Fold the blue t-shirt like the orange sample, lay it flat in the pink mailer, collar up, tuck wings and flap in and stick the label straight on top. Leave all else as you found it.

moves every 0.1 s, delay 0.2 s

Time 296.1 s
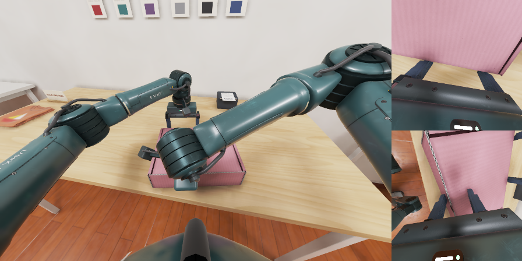C538 R494586312499587550497450587051e564517309 L488590365500600500400500498107e435545313 E500538

Re500497499 Le500478499
Le500480498
L501499500e504478498
Le505479497
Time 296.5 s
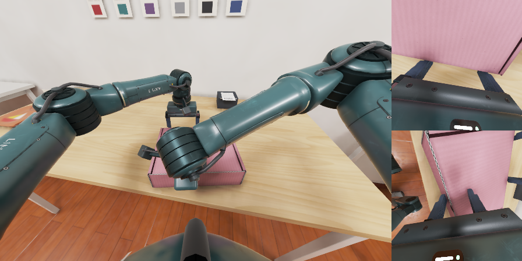C538 R494585313499587550497450587051e564517309 L488589365500600500400500497107e435536312 E500538

Le505482497
R499500503501501500500 L500499502500501500500
R497500505501502500500 L500499505500502500500
R494500508500503500500 L500501508500504500500
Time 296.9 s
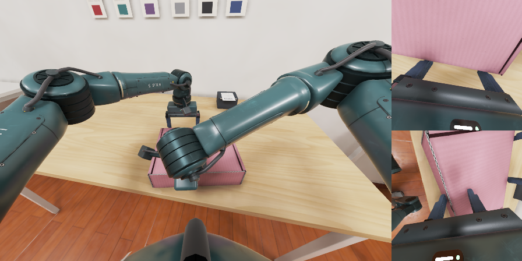C538 R494586313499587550497450587051e564517309 L488590365500600500400500497107e437527311 E500538

R493500511500505500500 L501501511500505500500
R492500513500505500500 L501500512500505500500
R492500513500505500500 L501500512500505500500
R491499513500505500500 L501500512500505500500
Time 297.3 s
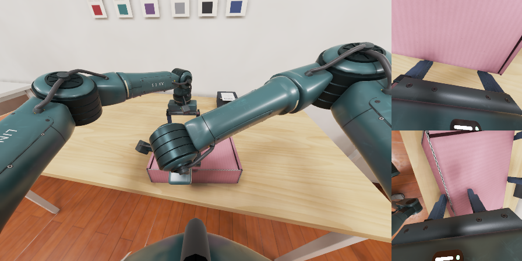C538 R492586316502587550502450587051e561517309 L489590369500600500400500503107e440528312 E500538

R492499513501505501500 L501500511500505500500
R492500513501505501500 L501500512500505500500
R492500513501505500500 L501501511500505500500
R493500512500504500500 L501500509500505500500
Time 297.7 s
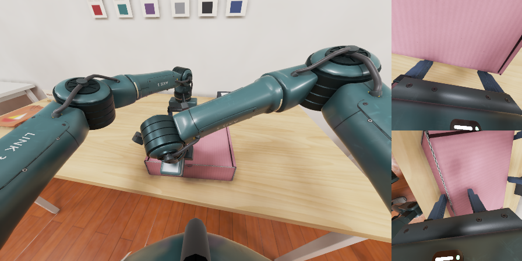C538 R488586322505587549509450586051e557518309 L489589375500600500401500511107e446531312 E500538

R495500509500503500500 L501500506
R498500506501502500500 L501501503499502501500
hold
hold
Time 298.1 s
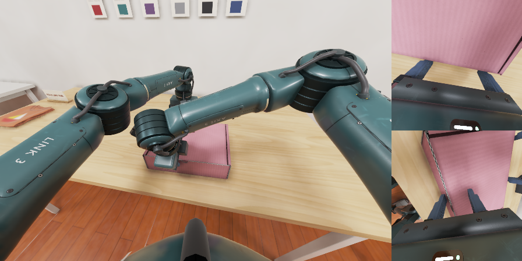C538 R485586326508587549514451586051e554519310 L490589379500600501401500516107e454534312 E500538

L499500498
hold
hold
R504497498501499500500 L498495500499498499500
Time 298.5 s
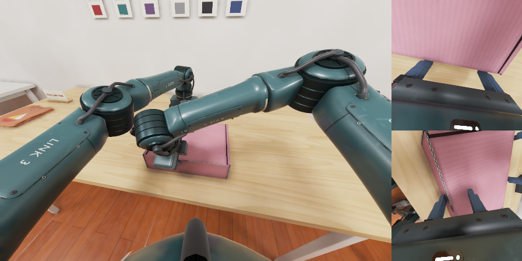C538 R485586326508587549514450586051e553519310 L490589379500600501401500517107e456535311 E500538

R507494496500499501500 L496491501499497499500
R506495497500499501500 L497492502
R502499498 Le505494498
L500500500
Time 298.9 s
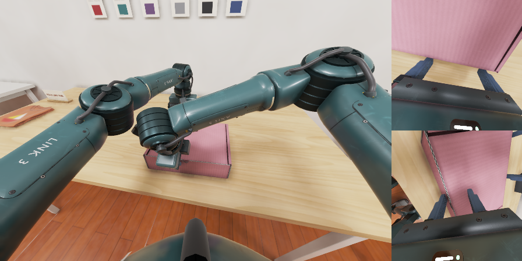C538 R487584325507587549514450586050e555518310 L489587380501600500401501514107e456534311 E500538

Le501495498
hold
L500498501500500499496e502495497
R505496496500499500500 L498492502500497498500
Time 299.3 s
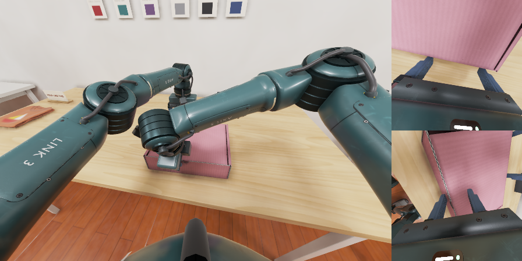C538 R487585325507587549513450586050e556518309 L489587380501600500401501514107e458532311 E500538

R512492491499498501500 L494483505500494498490
R518489489499497502500 L492481504499492497500
R521489489499498502497 L491484502498490496492
R523487497499502503497 L488485501498487495500
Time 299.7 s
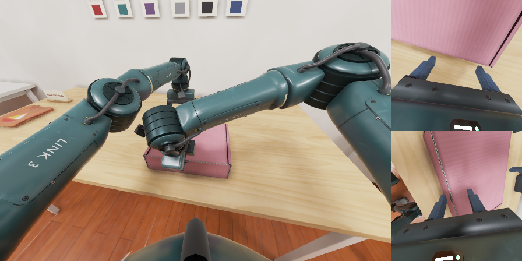C538 R491582322505587549512451586050e559517309 L487582381504600500400504508096e460531310 E500538

R525485507498506504500 L487485499499486495491
R530485515498511505500 L487485498499486494500e458476501
R534484518498514505500 L487487496498486494492
R539486518497515506500 L488489495498486494500
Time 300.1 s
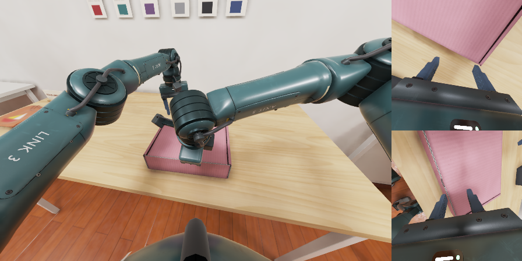C538 R501576323502588547519454587047e572515307 L482575381511599499401511489079e454527311 E500538

R541489517497516507500 L489490494499486494491
R540493513496515507500e537504483 L489491493498486494500
R536497509495514507497e534505483 L489493494498486494492
R530501505494513507500 L489494494498485494500
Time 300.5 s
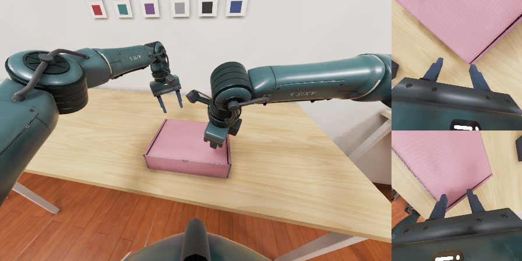C538 R519570330504591542543461581047e590516301 L477570379520598500407519467063e439520310 E500538

R524505501493511508500 L489494494498485494492
R518507499493509508500 L489495494499486494500
R513508499494509509500 L490496494499486494492
R511508502494509509500 L490497494498486494500
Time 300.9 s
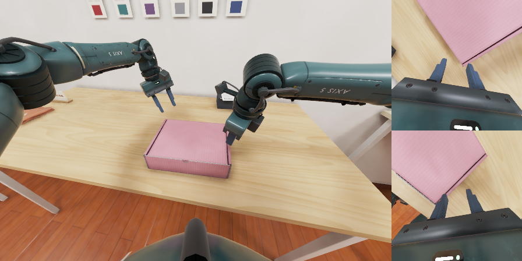C538 R531571332500595532561475575044e603520295 L472568376529596502419526447048e427516307 E500538

R510507506494510510497 L490497494498486495492
R510506509495511511500 L490497493498486495500
R509504512496511512496 L490497492498486494492
R509503515497511513500 L491497492498486494500
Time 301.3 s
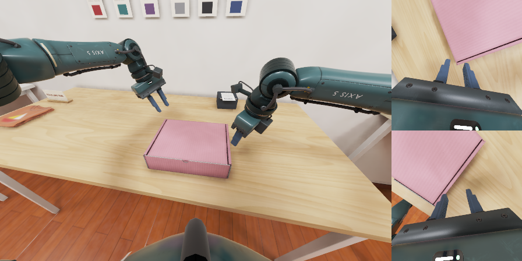C538 R536575334490596524574491566041e610525290 L468566373536593507435531430032e416514302 E500538

R510502518497512513500 L491497492499486494492
R511501521498513513500 L491497492499486494500
R511499523500513513500 L491498492498486494494e483494485
R511497524501513513500 L492499492498487495500
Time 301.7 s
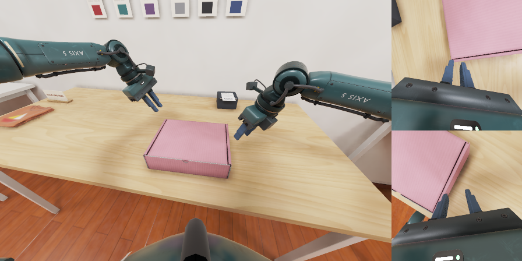C538 R540576341475594523585510551040e615530286 L463565369542590514455534418016e406512296 E500538

R511496525501513513497 L493499492499489496500
R511495526502512513500 L494499494499490496500
R510493526503512513500e505504494 L495499495499492496497
R509491526504512513500e504502495 L496499496499494497500e491503494
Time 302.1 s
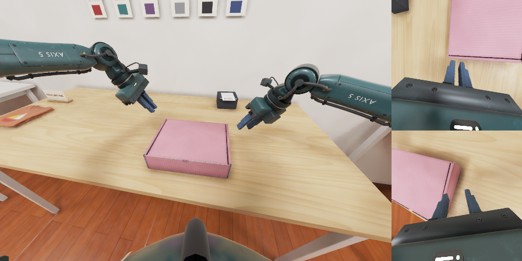C538 R545574352462588530590527534037e619534283 L460564366546587520474535410010e399510290 E500538

R507489525504511513500 L497500496499495498500
R504488524504509513500
R502487522505508512500
R501490515504505508500
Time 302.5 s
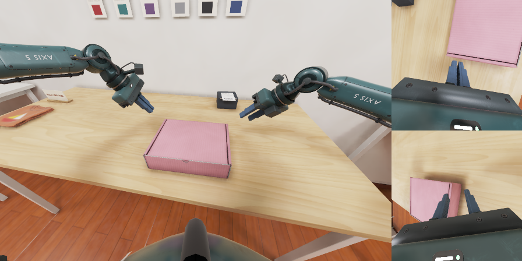C538 R549570363452577541587544521037e621536280 L459564364547585523484534407004e395510287 E500538

R500496506501502503500
hold
hold
hold
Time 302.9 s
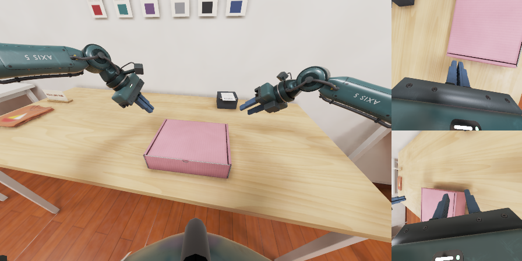C538 R549567368447571547584551517037e621538280 L459564364547585523484534407004e395510287 E500538

hold
R500500499
R499500499
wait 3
R499497508502503506497
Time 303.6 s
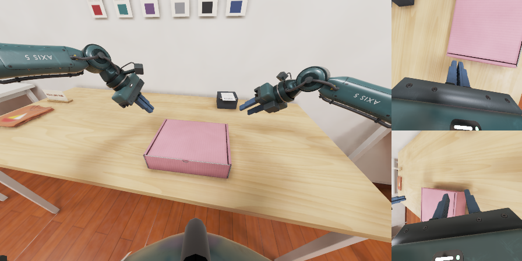C538 R549567368447571547584551517037e621537280 L459564364547585523484534407004e395510287 E500538

R497493517503507511500
R497494520503508513500
R495497519503508514500 L499500500
R496500518502508515500
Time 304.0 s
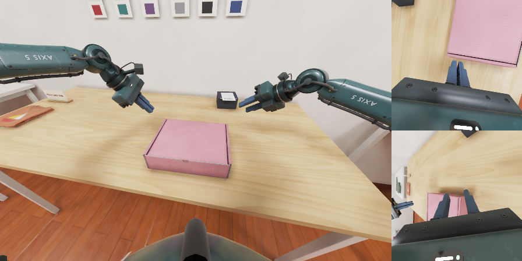C538 R548565373443563553579560513034e621539281 L459564364547585523484534407004e395510287 E500538

R497503518501508514497
R499505519501509514500
R500506519501510514500
R502508519501511514500
